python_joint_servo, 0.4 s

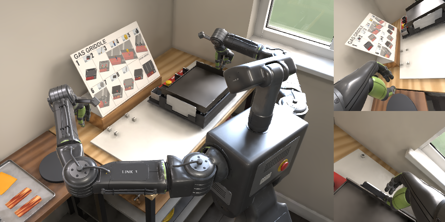R joints 94 51 -88 71 60 -96 92, 577 -443 1021, -2 12 -99, 26 -96 -12, 8, tips 15 35 124, 23 58 125, 5 58 125, -10 43 56, -22 42 51. L joints 95 60 -81 81 105 -70 -25, 552 318 1084, 0 1 -100, -70 71 1, 18, tips 15 -30 124, 24 -64 126, 7 -63 125, -10 -40 66, -21 -39 59. Torso joints 431. Base. Camera -370 677 1929, 59 -49 -64, -62 -78 2
right.servo_j([1.634, 0.886, -1.542, 1.241, 1.053, -1.681, 1.614])
right.gripper.move(0.008)
right.move_thumb(0.015, 0.035, 0.124)
right.move_index(0.023, 0.058, 0.125)
right.move_middle(0.005, 0.058, 0.125)
right.move_ring(-0.010, 0.043, 0.056)
right.move_little(-0.022, 0.042, 0.051)
left.servo_j([1.663, 1.053, -1.406, 1.417, 1.830, -1.229, -0.437])
left.gripper.move(0.018)
left.move_thumb(0.015, -0.030, 0.124)
left.move_index(0.024, -0.064, 0.126)
left.move_middle(0.007, -0.063, 0.125)
left.move_ring(-0.010, -0.040, 0.066)
left.move_little(-0.021, -0.039, 0.059)
torso.move(0.431)
base.move(0.000, 0.000, 0.000)

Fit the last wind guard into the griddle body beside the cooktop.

right.servo_j([1.765, 0.854, -1.554, 1.193, 1.087, -1.771, 1.544])
right.gripper.move(0.039)
right.move_thumb(0.015, 0.017, 0.125)
right.move_index(0.023, 0.074, 0.125)
right.move_middle(0.006, 0.074, 0.125)
right.move_ring(-0.010, 0.039, 0.062)
right.move_little(-0.022, 0.039, 0.055)
left.servo_j([1.667, 1.052, -1.405, 1.416, 1.831, -1.233, -0.436])
torso.move(0.429)
